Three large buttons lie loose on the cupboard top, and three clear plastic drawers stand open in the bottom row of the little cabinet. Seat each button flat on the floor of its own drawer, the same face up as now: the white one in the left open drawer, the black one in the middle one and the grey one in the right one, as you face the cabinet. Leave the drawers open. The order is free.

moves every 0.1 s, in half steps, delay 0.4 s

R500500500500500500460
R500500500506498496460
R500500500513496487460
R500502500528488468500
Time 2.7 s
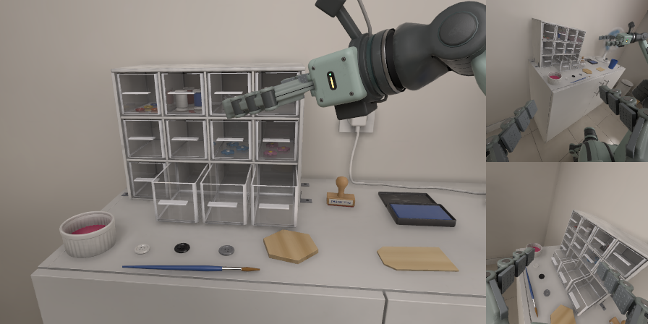C519 R504517362429527565565489576116e576555264 L380534313570532564571460442116e329590235

R500502500549480447460
R498504502560474432460
R496508500561472424460
R496514502559470420464
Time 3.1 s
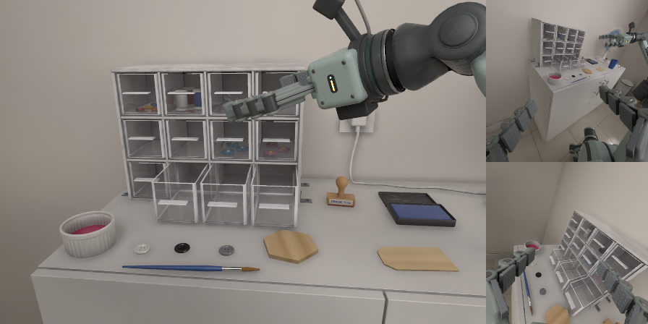C519 R504517362429528565561478576112e576556265 L380534313570532564571460442116e329590235

R494520502557468416500
R490524503553464414500
R486528503551460415500e497496552
R486534503547458415500
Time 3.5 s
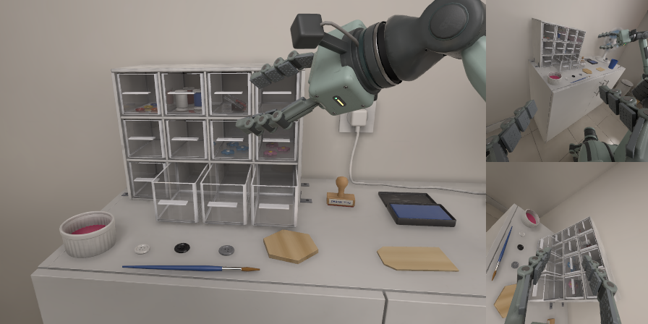C519 R503518362433535565519423561058e576560273 L380534313570532564571460442116e329590235

R484538503545454413500
R482538503543450413500
R482538503539446415500
R482538503535442416500
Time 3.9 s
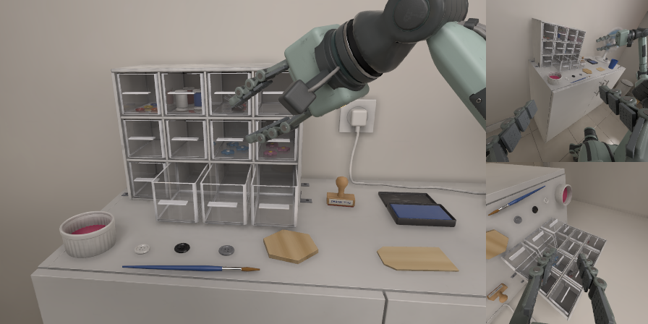C519 R501524363442549565451415521044e576559284 L380534313570532564571461442116e329590235

R482538501531440416500e487484553
R482538501527438418500e485486555
R482538503523434420500e483486555
R484538503519430421500
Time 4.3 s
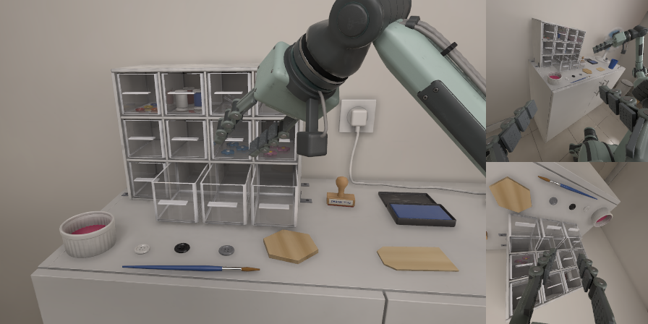C519 R497533364454564562411465471044e575556293 L380534313570532564571461442116e329590235

R484536503517426423500
R486536503513424425500
R488538505509424425500
R488538505505420428500
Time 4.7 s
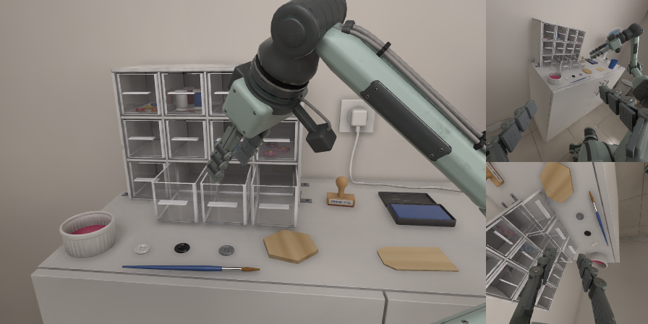C519 R493541364469576557435527429044e572553304 L380534313570532564571460442116e329590235

R490538507502418432500
R492536506498418434500
R495536508496416436500
R497532508494420444500
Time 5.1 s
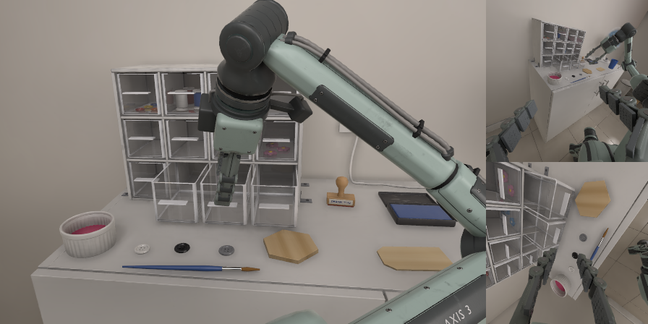C519 R490550365484585551509553415044e567550316 L380534313570532564571460442116e329590235

R499528508493426452500
R499524508494438462500
R498520506494452472500
R500514504497468482500
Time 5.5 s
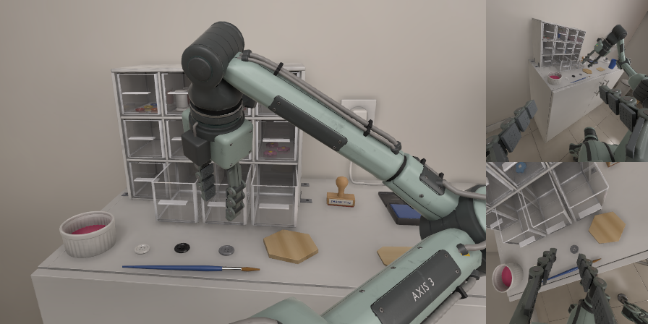C519 R489558367498590543578529444044e561549326 L380534313570532564571460442116e329590235

R500510504497482490500
R500506502500492496500
hold
R500500500500500500500
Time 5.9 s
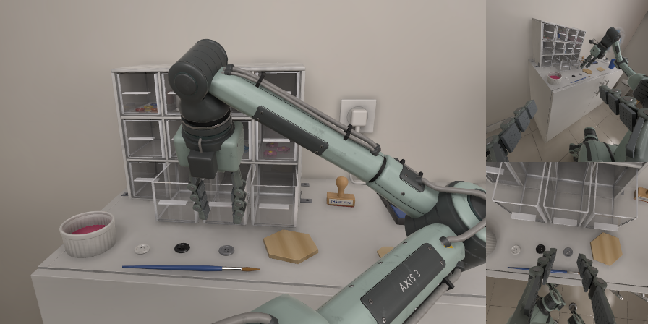C519 R488563368504592539598503483044e558550329 L380534313570532564571460442116e329590235

hold
hold
R502502500
R502512504
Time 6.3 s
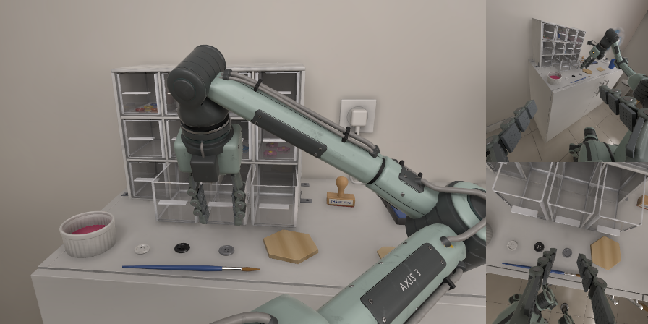C519 R489564369504592539599500488044e558550329 L380534313570532564571460442116e329590235

R505526508
R505544512
R507554514
R507550512
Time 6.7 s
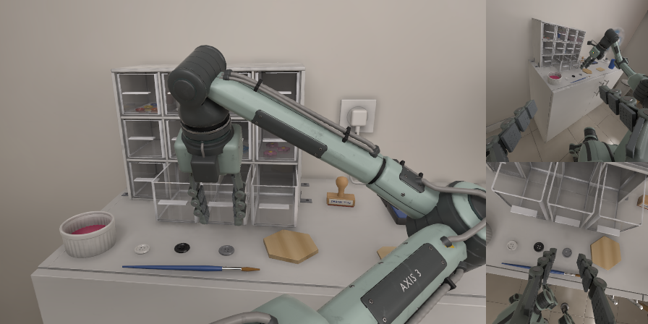C519 R489564369504592539599500488044e558549329 L380534313570532564571460442116e329590235

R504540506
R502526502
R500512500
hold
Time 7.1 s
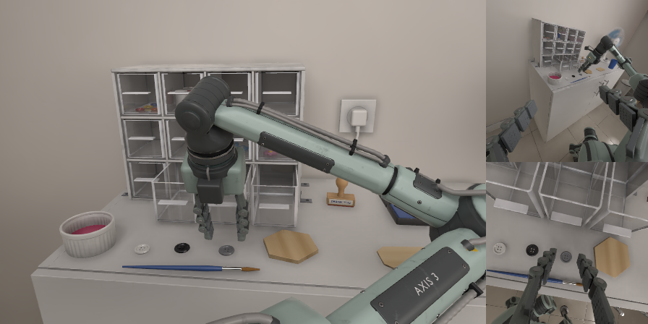C519 R490574372505592539599500488044e562548324 L380534313570532564571460442116e329590235

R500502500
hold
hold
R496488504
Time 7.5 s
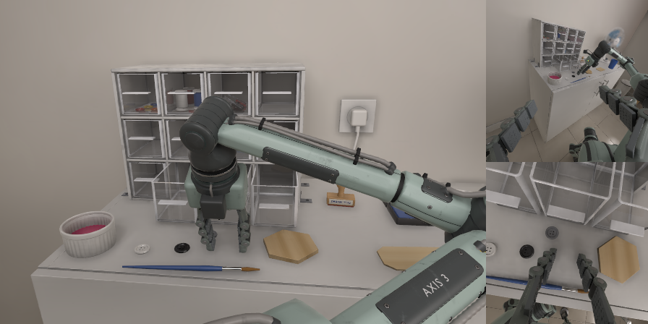C519 R490579372504592539599500488044e564547320 L380534313570532564571460442116e329590235

R491474511
R480470525
R468476540502500500500
R465494548
R469512546502500498500
R482526533
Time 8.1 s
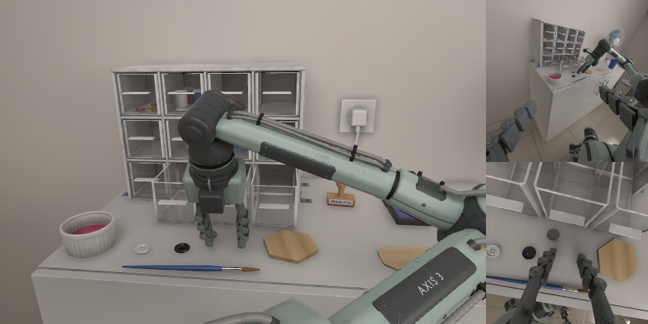C519 R489577373504592539599500488044e563548323 L380534313570532564571460442116e329590235

R495530518
R503520508
R500510502
R500504500
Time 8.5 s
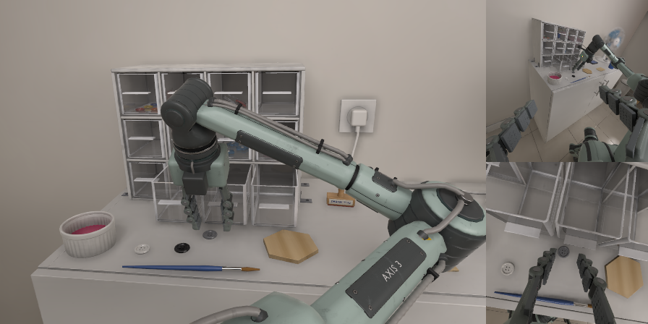C519 R482575383505592540599500488044e554552335 L380534313570532564571460442116e329590235

hold
hold
R500502500500500500471
hold
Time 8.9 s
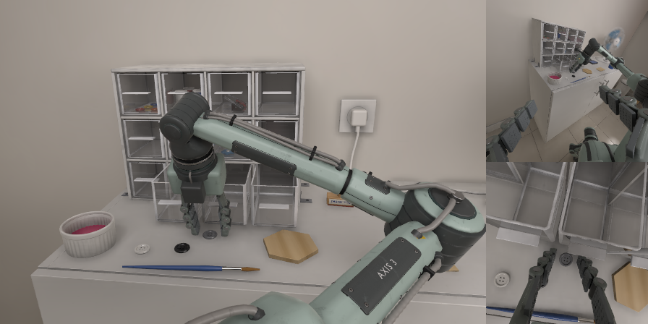C519 R482579385505591540599500488044e554552334 L380534313570532564571460442116e329590235

hold
hold
hold
hold
hold
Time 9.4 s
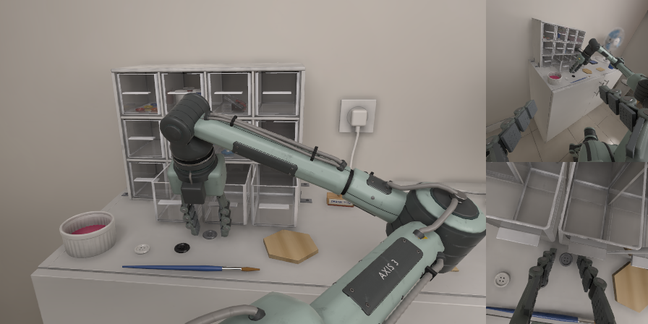C519 R482579385505591540599500488043e555552334 L380534313570532564571460442116e329590235

hold
hold
hold
hold
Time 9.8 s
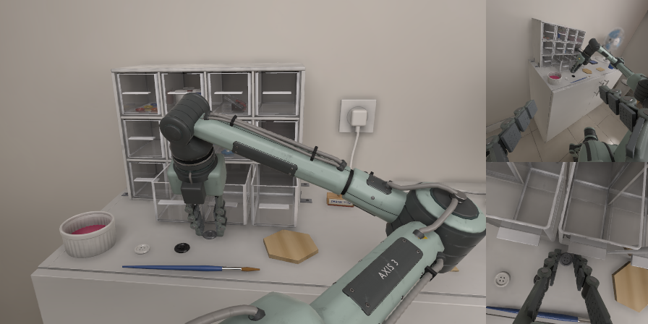C519 R482579385505591540599500488027e554552334 L380534313570532564571460442116e329590235

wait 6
Re498506502
hold
Re500498500
Re502494498
R504492498e502496498
R509476491e502498498
R517452483e504496496
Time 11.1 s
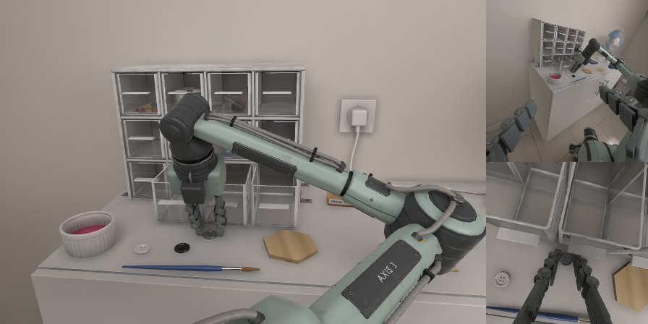C519 R482579385505591540599500488027e554553334 L380534313570532564571460442116e329590235

R521432477e500496500
R524418472e493502508
R528410468e500500500
R532408470e523412458
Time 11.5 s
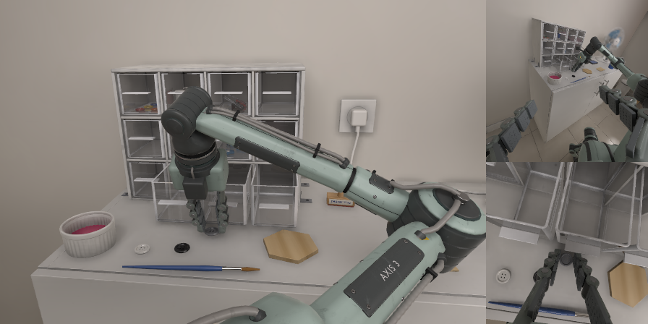C519 R483576384505591540599500488027e555552334 L380534313570532564571460442116e329590235

R536408474502502498500e552304370 Le500502502
R552422495e549288331
R564410526e531322362
R557412552e509370415
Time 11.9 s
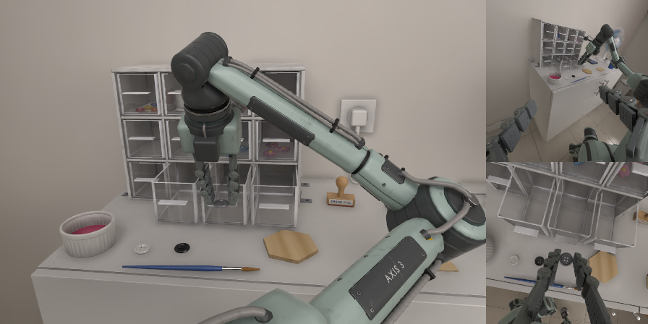C519 R489557378503591541599502489027e555550334 L380534313570532564571460442116e329590235

R556472567e504464470
R556522563504498500500
R541520541
R524508525
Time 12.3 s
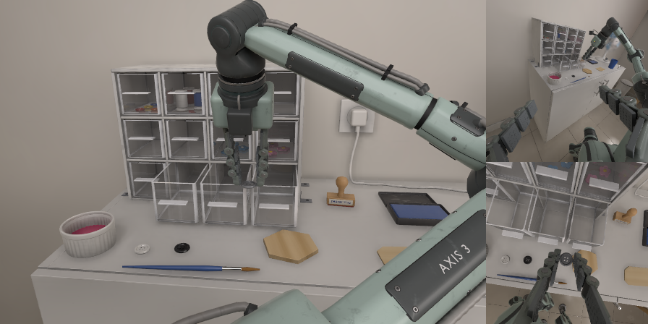C519 R501547380505591540599500487027e564530315 L380534313570532564571461441116e329590236

R513508515
R506506508
R504500504
R502500502
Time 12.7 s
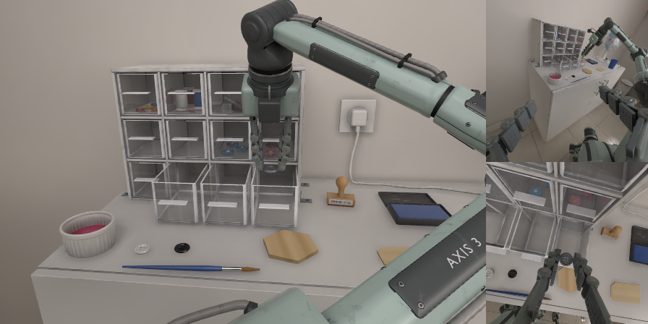C519 R511549391505591542599500489027e565526311 L380534313570532564571460442116e329590236

hold
hold
R500502502
R500516506
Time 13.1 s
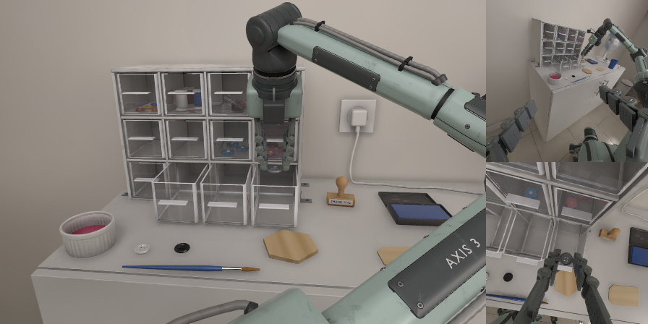C519 R513550393505591542599500489027e565527311 L380534313570532564571460442116e329590236

R503532514500502500500
R504550524
R504566532
R504574538
R504572538
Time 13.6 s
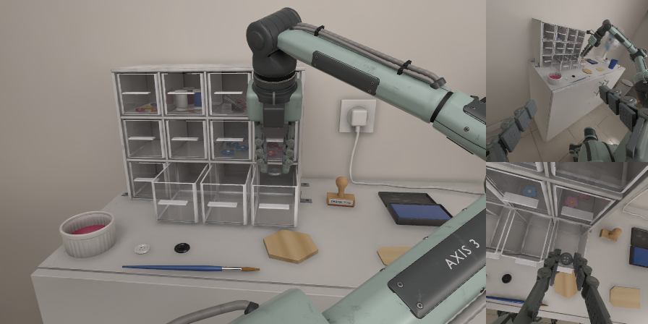C519 R513552394505590542599500488027e565527311 L380534313570532564571460442116e329590236

R504562530
R503550520
R501532510
R500516502500500500510
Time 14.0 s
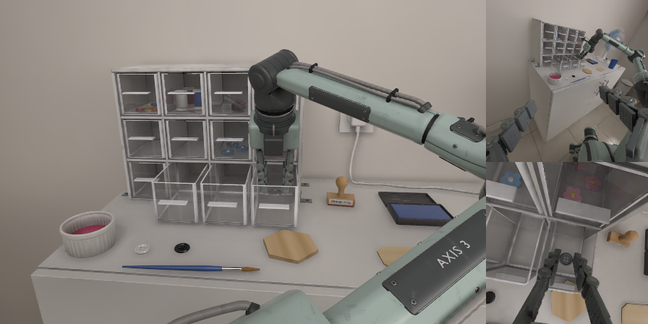C519 R514567402506591542599500488027e565530313 L380534313570532564571460442116e329590236

R500504498500500500507
hold
hold
hold
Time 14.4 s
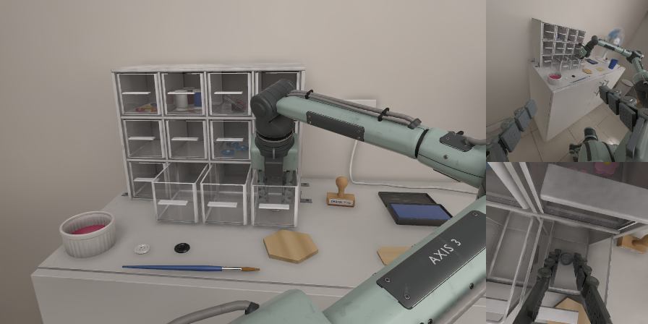C519 R514576405505590542599500488027e565532315 L380534313570532564571460442116e329590236

hold
hold
hold
R500488494
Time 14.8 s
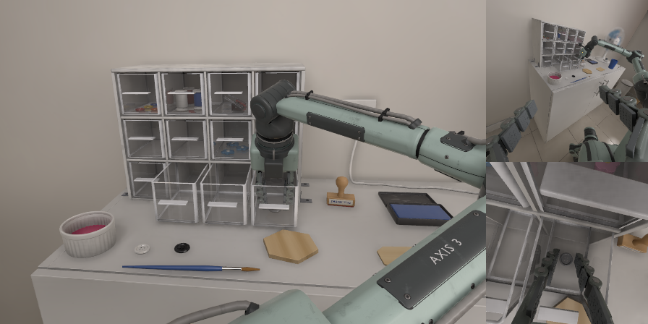C519 R514576405505590542599500488034e565532314 L380534313570532564571460442116e329590236

R499470486
R498446476
R496430468
R496422464
R492422462
